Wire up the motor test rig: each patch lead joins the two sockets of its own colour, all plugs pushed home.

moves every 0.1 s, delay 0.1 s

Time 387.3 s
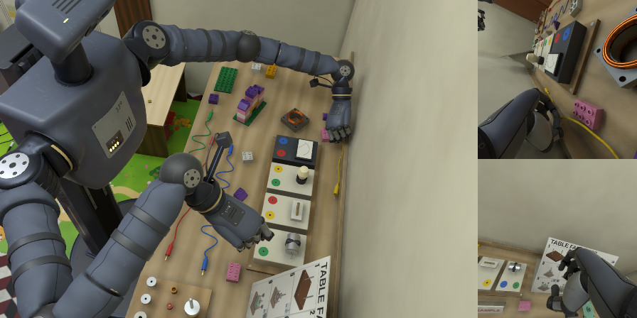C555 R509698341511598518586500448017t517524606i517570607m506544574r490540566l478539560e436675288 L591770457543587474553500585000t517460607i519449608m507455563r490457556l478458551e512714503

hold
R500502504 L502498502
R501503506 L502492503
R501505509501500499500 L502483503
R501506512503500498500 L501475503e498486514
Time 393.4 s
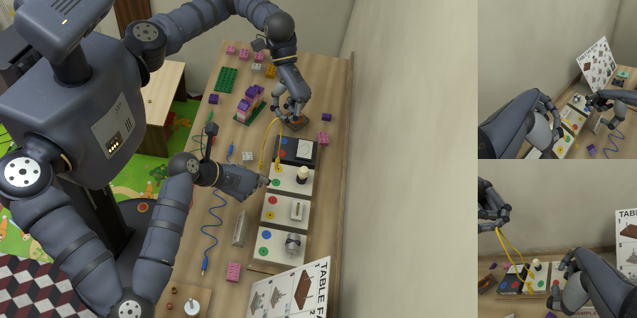C555 R516730398534572561588500452017t517524606i517570607m506544574r490540566l478539560e457714310 L532701418472591469426500567000t517460607i519449608m507455563r490457556l478458551e503687525

R511530531502507498500e505524522
R510528530502506498500e503522521
R509525526
R509522521
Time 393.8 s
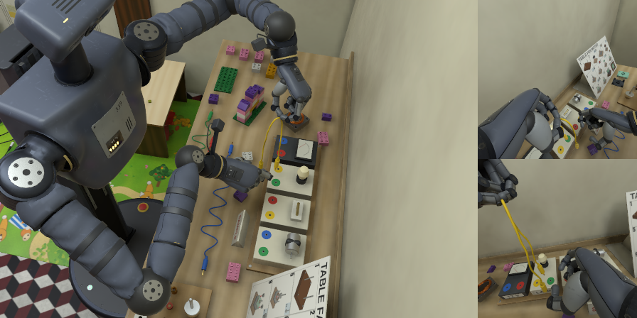C555 R520741409540570560584499445017t517524606i517570607m506544574r490540566l478539560e461721320 L532702418472591469426500567000t517460607i519449608m507455563r490457556l478458551e503687525

R509519517
R508516514
R506511511
R504508508
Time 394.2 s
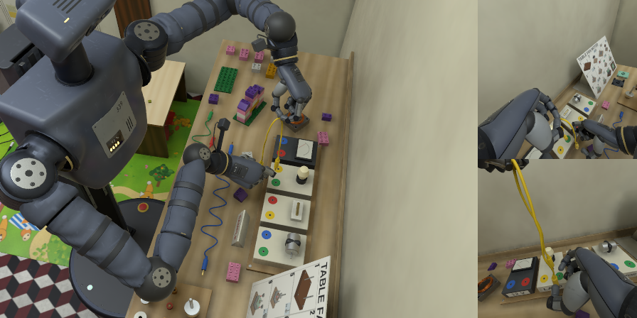C555 R524749417540569560583499445017t517524606i517570607m506544574r490540566l478539560e462727329 L532702418472591469426500567000t517460607i519449608m507455563r490457556l478458551e503687524

hold
hold
hold
Rt500505500i500496500
hold
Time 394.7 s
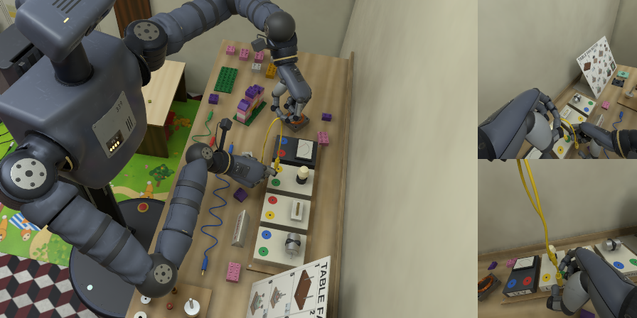C555 R525751419540569560583499445017t517524606i517570607m506544574r490540566l478539560e462728330 L532702418472591469426500567000t517460607i519449608m507455563r490457556l478458551e503687524

Ri500496500
Ri501495500
hold
Rt501501500i501495500
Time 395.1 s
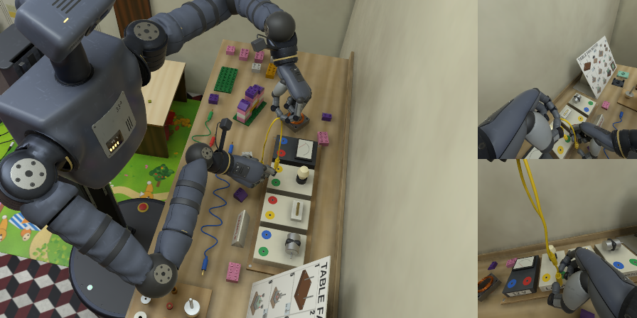C555 R525751419540569560583499445010t517529606i518565607m506544574r490540566l478539560e462728330 L532702418472591469426500567000t517460607i519449608m507455563r490457556l478458551e503687524

Rt500502500i500495500
Rt500503500
Rt500503500i500495500
Rt500504500i500495500
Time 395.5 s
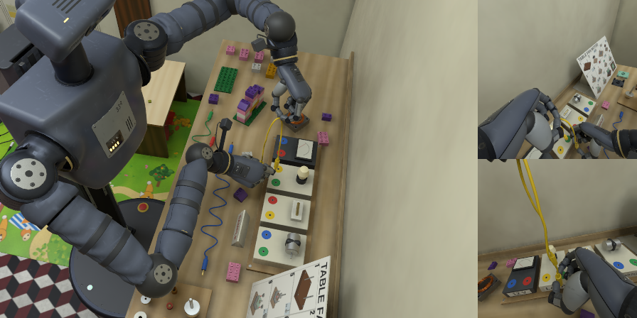C555 R525751419540569560583499445005t517532606i518559608m506544574r490540566l478539560e462728330 L532702418472591469426500567000t517460607i519449608m507455563r490457556l478458551e503687524

Rt500502500i500498500
Rt501508496i502493495m500500499r500500498l501500499
Rt502517490i503485489m500500497r500500497l501500497
Rt503523485i505479484r500500497
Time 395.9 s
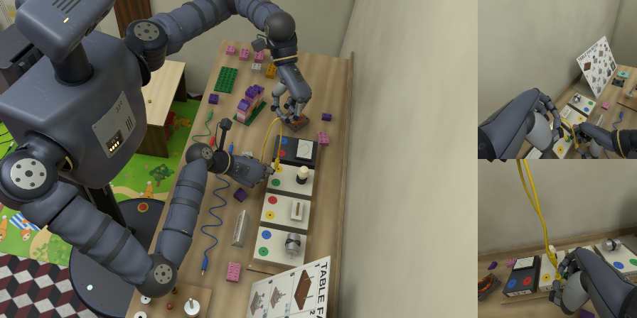C555 R525751419540569560583499445002t517534607i519557608m506544574r490540566l479539560e462728330 L532702418472591469426500567000t517460607i519449608m507455563r490457556l478458551e503687524

Rt503521486m500500497r500500497l501500497
Rt504520488i504479486m500500497r500500497
Rt503515492i503483490m500500497r500500497l500500498
Rt503511495i503487493m500500497r500500497l500500498
